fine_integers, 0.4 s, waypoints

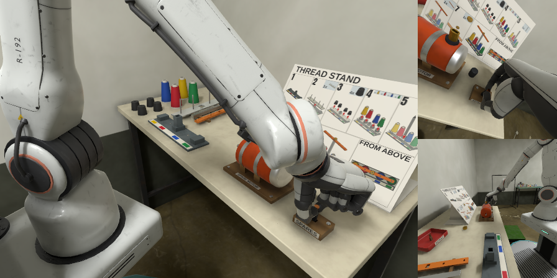R 350 -406 35, 8 -5 -100, 88 -46 10, 0, tips 25 53 154, 26 77 157, 9 63 89, -14 60 80, -31 60 73. Base. Camera -113 -430 431, 75 48 -46, 54 -84 -1
34990,-40627,3538,26157,15842,732,0,2461,5275,15416,2623,7666,15658,921,6327,8947,-1388,6006,7992,-3123,5982,7253,0,0,0

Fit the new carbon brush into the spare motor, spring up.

35011,-40640,6748,26163,15854,726,0,2566,6076,15091,2749,6923,15269,920,6376,8895,-1489,6190,7898,-3058,5951,7273,-6,-2,0
